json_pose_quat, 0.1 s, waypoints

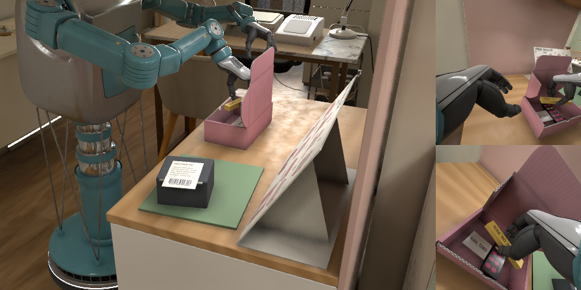R 537 33 923, 0 0 -100, 100 -5 0, 16, tips 15 28 124, 21 62 124, 3 56 126. L 517 245 1002, 9 -77 -63, -99 0 -14, 41, tips 15 -19 125, 21 -75 126, 5 -74 125. Base. Camera 980 -1252 1486, -33 82 -47, 93 38 1
{"right": {"position": [0.537, 0.033, 0.923], "rotation": [0.001, -0.724, -0.690, 0.001], "gripper": 0.016, "thumb": [0.015, 0.028, 0.124], "index": [0.021, 0.062, 0.124], "middle": [0.003, 0.056, 0.126]}, "left": {"position": [0.517, 0.245, 1.002], "rotation": [0.253, 0.618, -0.660, 0.345], "gripper": 0.041, "thumb": [0.015, -0.019, 0.125], "index": [0.021, -0.075, 0.126], "middle": [0.005, -0.074, 0.125]}, "base": [0.000, 0.000, 0.000]}

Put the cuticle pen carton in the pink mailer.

{"right": {"position": [0.537, 0.033, 0.907], "rotation": [0.002, -0.723, -0.690, 0.001], "gripper": 0.002, "thumb": [0.012, 0.040, 0.121], "index": [0.021, 0.061, 0.123], "middle": [0.004, 0.045, 0.120]}, "left": {"position": [0.517, 0.245, 1.003], "rotation": [0.254, 0.618, -0.660, 0.344], "thumb": [0.015, -0.018, 0.125], "middle": [0.005, -0.075, 0.125]}, "base": [0.000, 0.001, 0.000]}
